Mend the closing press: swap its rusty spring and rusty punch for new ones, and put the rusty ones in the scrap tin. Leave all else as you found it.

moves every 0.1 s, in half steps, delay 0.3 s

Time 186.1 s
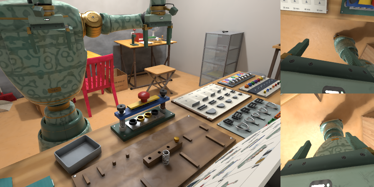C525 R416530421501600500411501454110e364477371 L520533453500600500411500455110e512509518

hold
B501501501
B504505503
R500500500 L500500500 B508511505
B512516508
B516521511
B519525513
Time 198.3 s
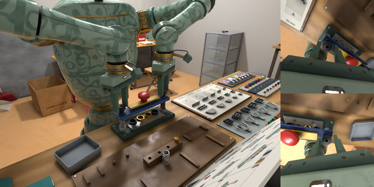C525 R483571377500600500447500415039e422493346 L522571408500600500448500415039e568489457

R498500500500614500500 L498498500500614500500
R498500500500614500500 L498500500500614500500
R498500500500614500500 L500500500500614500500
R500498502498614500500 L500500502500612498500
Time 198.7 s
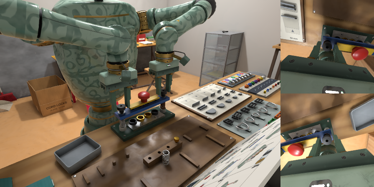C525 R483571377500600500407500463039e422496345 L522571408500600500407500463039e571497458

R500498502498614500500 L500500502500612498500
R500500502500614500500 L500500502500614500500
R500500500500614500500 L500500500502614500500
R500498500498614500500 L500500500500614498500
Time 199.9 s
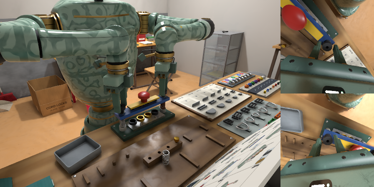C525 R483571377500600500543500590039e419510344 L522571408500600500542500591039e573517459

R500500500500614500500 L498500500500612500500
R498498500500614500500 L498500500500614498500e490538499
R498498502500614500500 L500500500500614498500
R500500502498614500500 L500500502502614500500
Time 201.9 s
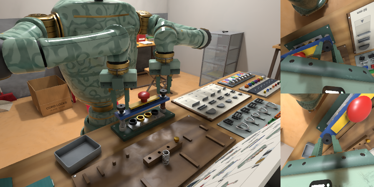C525 R483570377500600500600500510029e419517344 L522571408500600500599500510029e571526460

R496500501502388500500 L500498500498388500500
R496500501502388500500 L500498500498388500500
R496500501502388500500 L500498500500388500500
R496500501502388500500 L500498502500388500500
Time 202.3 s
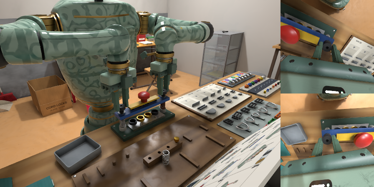C525 R483570377500600500561500580029e420511344 L522571408500600500560500580029e572519459

R496500501502388500500 L500498502500388500500
R496500501502388500500 L500498502500388500500e500470500
R496500499502388502500 L500498502500388500500
R496500499502388502500 L500498502500388500500
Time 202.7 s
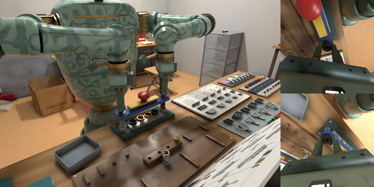C525 R483570377500600499474501596029e421504344 L522571408499600500473500596029e573509459

R496500499500388502500 L500498502500386500500
R496500499500388502500 L500498502500388500500
R496500499500388502500 L500498502500388500500
R496500499500388502500 L500496502500388500500
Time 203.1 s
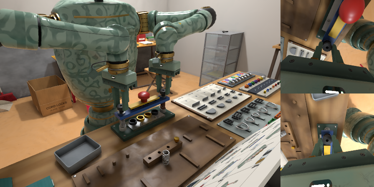C525 R483570377501600500417501556029e421501344 L522571408499600500416499555029e572504458

R496500499500386502500 L498496502500388500500e492468497
R496500499500388502500 L498496502500388500500
R498500498500394502500 L498496502500394500500
R498500498500424502500 L498496502500424500500
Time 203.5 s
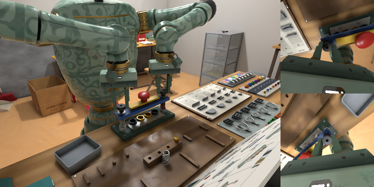C525 R483570377501600500405501468029e422495345 L522571408500600500406500466029e570495458

R498500498500458502510 L498496502500458500510
hold
R498500500
hold
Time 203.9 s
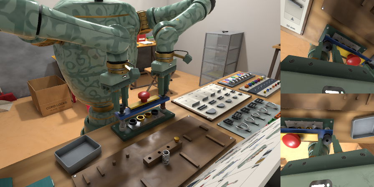C525 R483570377500600500441501419029e422492346 L522571408500600500442500418029e569490457

hold
hold
L498500500
hold
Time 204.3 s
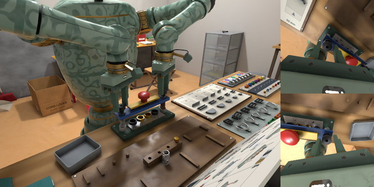C525 R483570377500600500447500415039e422492346 L522571408500600500448500415039e568489457

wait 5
R498498502
hold
hold
hold
R500500500500546500500 L500500500500546500500
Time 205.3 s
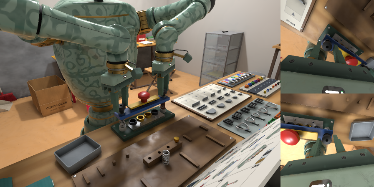C525 R483570377500600500447500415039e423492346 L522571408500600500448500415039e568489457

R500500500498592500500 L500500500500592500500
R500500500498612500500 L500500502500612500500
R500498502498614500500 L500500502500614500500
R498498502500616498500 L500500500500616500500
R498500500500614498500 L500498500500614498500
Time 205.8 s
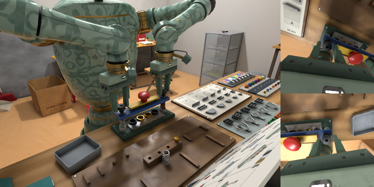C525 R483570377500600500423500436039e422494346 L522571408500600500424500436039e569492457

R500500500498614500500 L498498500500614498500e506540501
R500500500498614502500 L498500502500614498500
R500500502500614500500 L500500502500614500500
R500498502500614498500 L500500500500614500500
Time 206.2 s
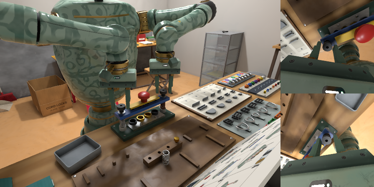C525 R483570377500600500403500524039e421499345 L522571408500600500403500523039e572502458

R498498500498614500500 L500500500502612498500
R498500500498614500500 L500500502500612498500
R500500500500614500500 L498500502500614500500
R500500502500614500500 L498500500500614500500
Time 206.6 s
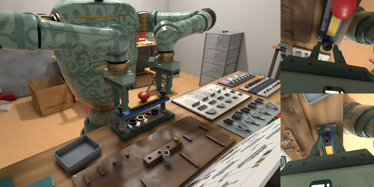C525 R483570377500600500444500583039e420503344 L522571408499600500443500582039e573508459

R500498500500614500500 L498500500500614500500e498540502
R500498500498614500500 L500498500500614500500
R500500502498614500500 L500500502500614498500
R498500502500612500500 L500500500500614498500
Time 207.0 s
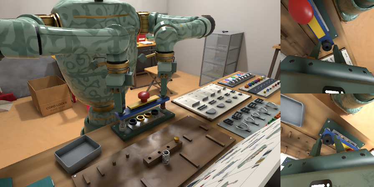C525 R483570377500600500533500594039e419510344 L522571408500600500532500595039e573516459

R498500502500612500500 L498500500500614500500e494540501
R500498500500614502500 L498498500500614500500
R500498502500614502500 L500500502500614500500
R500500500498614500500 L500500502500612498500
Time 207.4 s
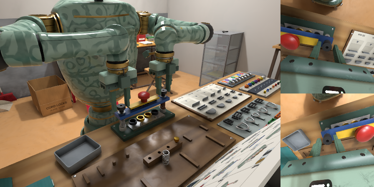C525 R483570377500600500592500539039e419516344 L522571408500600500592500540039e572524460

R500500502498614500500 L500500502500612498500e488540500
R500500502500614500500 L498498500500614500500
R500500500500614500500 L500500500502614500500
R498500500500606500461 L500500500502606500461
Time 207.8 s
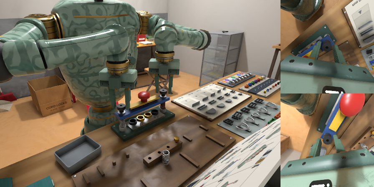C525 R483570377500600500591500458039e419522344 L522571408500600500591500460039e570532460

R498498500500566500500 L498500502500566500500
R500498500500516500500 L498500502500516500500
R500498502500458500500 L498498502500458500500e502492500
R500498502500412500500 L498498502498412500500
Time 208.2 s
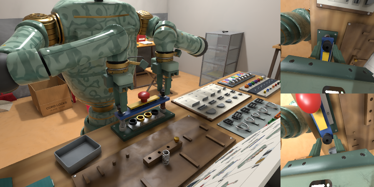C525 R483570377500600500536500407028e419528345 L522571408500600500537500407028e568538460

R498498502500390500500 L498498500498390500500
R498498502500386500500 L500498500500386500500
R498498502500386500500 L500498502500386500500e512464500
R498498502500388500500 L500498502500386500500
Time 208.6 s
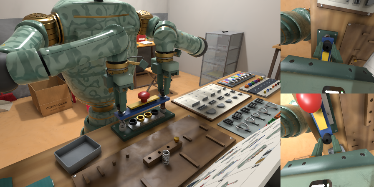C525 R483570377500600500568500426028e419523345 L522571408500600500568500427027e569533460

R499498504500388500500 L500498502500388500500
R497498505500388500500 L500498502500388500500
R496498503500386500500 L500498502500388500500
R496498503500386500500 L500498502500388500500e504468499
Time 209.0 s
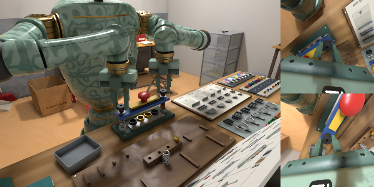C525 R483570377500600500599500489028e419518344 L522571408500600500600500490027e571528460

R496498503502388500500 L500498502500388500500
R494498503502388500500 L500498502500386500500
R494498503502388500500 L500498502500386500500
R494498503500388500500 L500498502500388500500
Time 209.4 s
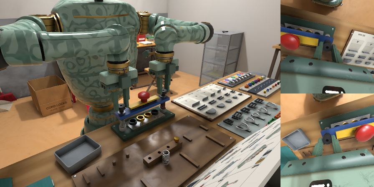C525 R483570377500600500569500573028e420510344 L522571408500600500568500573027e572518459

R494498501500388500500 L500498502500388500500
R494498501502386502500 L500498502498388500500e500470500
R494498501500386502500 L500498502498388500500
R494500501500388502500 L500498502498388500500
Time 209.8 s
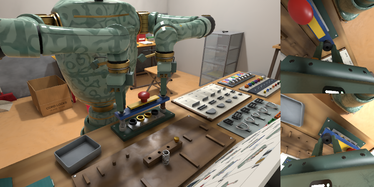C525 R484570377501600500494500600028e420505344 L522571408500600500493500600027e573510459

R494500499500388502500 L500498502500388500500
R494500499500388502500 L500498502500388500500
R494500499500388502500 L500498502500388498500
R496500499500388502500 L500496502500388500500
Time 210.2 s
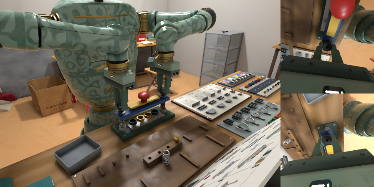C525 R484570377501600500423501564028e421500344 L522571408499600500422499563027e572503458

R496500499500388502500 L500496502500386500500e492468497
R496500499500388502500 L498496500500388500500
R496500499500388502500 L498496500500388500500
R496500499500394500500 L498496500500394500500
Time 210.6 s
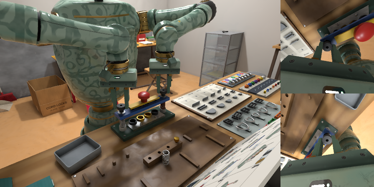C525 R483570377501600500400501497028e421497345 L522571408499600500400499497027e571498458

R496500499500424500500 L498496500500424500500
R498500498500458502511 L498496500500458500512
hold
hold
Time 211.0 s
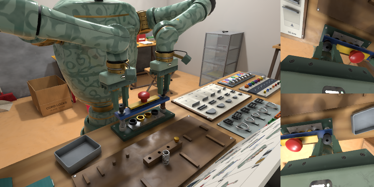C525 R483570377500600500438501422028e422492346 L522571408500600500439500421027e568490457

L500500502
hold
hold
R498498502
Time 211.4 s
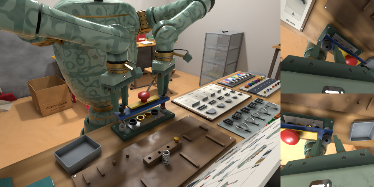C525 R483570377500600501447500415039e422492346 L521570408500600500448500415039e568489457

hold
hold
hold
R500500500498546500500 L500498500500546500500
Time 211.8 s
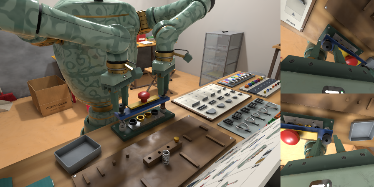C525 R483570377500600500447500415039e422492346 L522571408500600500448500415039e568489457

R500500500498592500500 L500498500500592500500
R500500500500612500500 L500500500500612500500
R500498502500614498500 L498500500500614498500
R498498502498614500500 L498500502500614498500
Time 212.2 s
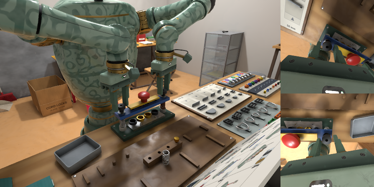C525 R483570377499600500423500436039e422493346 L522570408500600500424500436039e569492457

R498500500498614500500 L498500502500614500500e511544505
R500500500498614500500 L500500502500614500500
R500500500500614500500 L500500500500614498500
R500498502500614500500 L500498500500614498500
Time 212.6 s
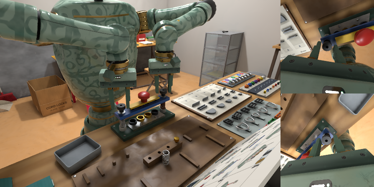C525 R483570377500600500400500504039e421496345 L522570408500600500400500503039e571497458

R500498502498614500500 L500500500502614500500
R500500500498614500500 L500500502502614500500
R500500500498614500500 L500500502500614500500
R498500500500614500500 L498500500500614498500
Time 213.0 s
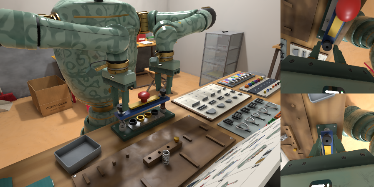C525 R483570377500600500435499576039e420501344 L522570408500600500435500576039e573505459

R498498502500614500500 L498500500500614498500e498540500
R500500500498614500500 L498498500500614500500
R500500502498614500500 L500500502500614500500
R500500502498614500500 L500500502500612500500
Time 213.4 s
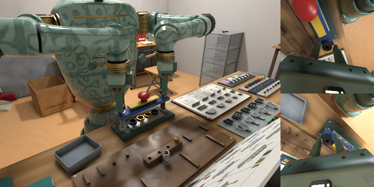C525 R483570377500600501513499599039e420506344 L522570408500600500512500599039e573512459

R498498500500614500500 L500500500500614500500
R500498500500614500500 L498498500500614500500
R500500502498614500500 L498500500500614500500e492540499
R500500502498614500500 L500500500500614500500
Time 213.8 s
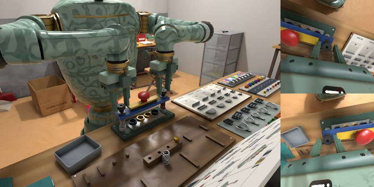C525 R483570377500600500587500548039e419513344 L522570408500600500587500549039e572521460

R498500502500614500500 L500500502500612500500
R498498500500614500500 L500498502500614498500e488538500
R498500500500612502500 L498500500500614498500
R500500502500612502500 L498500500500614500500
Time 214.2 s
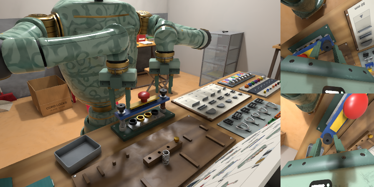C525 R483570377500600500595500468039e419520344 L522570408500600500595500469039e571529460

R500500502500606500461 L500500500500604500461
R500498500500568500500 L500500502500566500500
R498500502500516500500 L498500502500516500500
R498500502500456500500 L498500502500458500500e504490499
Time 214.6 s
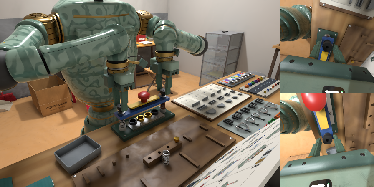C525 R483570377500600500550500414038e419525345 L522570408500600500551500414039e568535460

R498500502500412500500 L498500502500412500500
R498500502500390500500 L498500502500390500500
R498500502500386500500 L500500502500386500500e512464498
R498500502500386500500 L500500500500388500500
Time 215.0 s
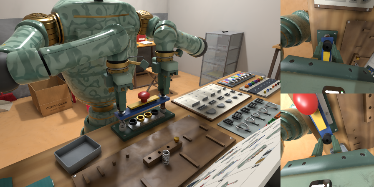C525 R483570377500600500560500420027e419524345 L522570408500600500560500420028e569535460

R498500502500386500500 L500500500500388500500
R496500503500386500500 L500500500500388500500
R496500503500386500500 L500500500500388500500e506466499
R496500503500386500500 L500498500500388500500
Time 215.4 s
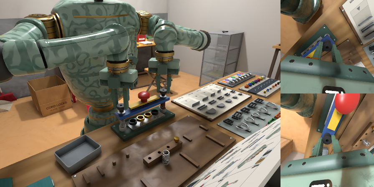C525 R483570377500600500598500478027e419519344 L522570408500600500598500480028e571529460

R496500503500384502500 L500498500500386500500
R496500501500386502500 L500498500498386500500
R496500501500386502500 L500498500498388500500
R496500501500386502500 L500498500498388500500e502472500
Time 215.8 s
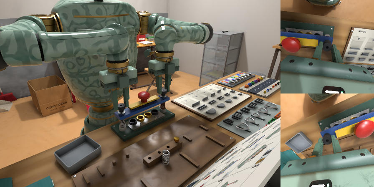C525 R483570377501600500576500565027e419511344 L522570408500600500575500566028e572519459

R496500501500386502500 L500498500498388500500
R496500501500386502500 L500498502498388500500
R496500501500386500500 L500498502500388500500
R496500501500386500500 L500498502500388500500
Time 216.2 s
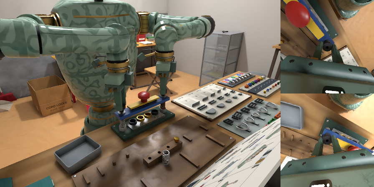C525 R483570377500600500505500600027e420506344 L522570408500600500503500600028e573512459

R496500501500386502500 L500498502500388500500
R496500501500386502500 L500498502500388500500
R496500501500386502500 L500498502500388500500
R496500501500386502500 L500498502500388500500
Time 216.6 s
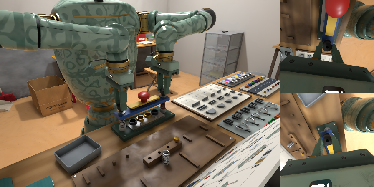C525 R483570377501600500438500578027e420502344 L522570408499600500436500577028e573506459

R496500501500386502500 L500498502500388500500e491470495
R496500501500386502500 L500498502500388500500
R496500501500386502500 L498498502500388500500
R496500501500386502500 L498498502500388500500
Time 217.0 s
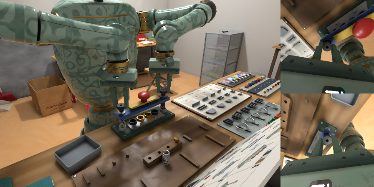C525 R483570377501600500400501498027e421496345 L522570408500600500400500496028e571497458

R496500501500392502500 L498498502500394500500
R496500501500422502500 L498498502500424500500
R496500501500458502512 L498498500500460500511
R496500501500484502500 L498498500500486500500
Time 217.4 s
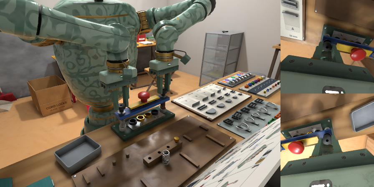C525 R483569377501600500432500427027e422492346 L522570408500600500433500425028e569490457

hold
hold
hold
hold
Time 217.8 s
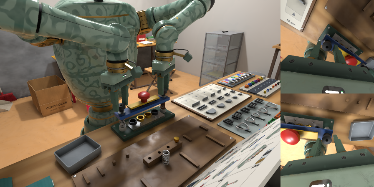C525 R483570377500600500447500415039e422491346 L522570408500600500448500414039e568488457

hold
R498500500500546500500 L500500502500546500500
R500500500500592500500 L500500502500592500500
R500500502500614500500 L500498500500614500500
R500498502498614498500 L498498500500614500500
R498498500498614500500 L498500502500614500500
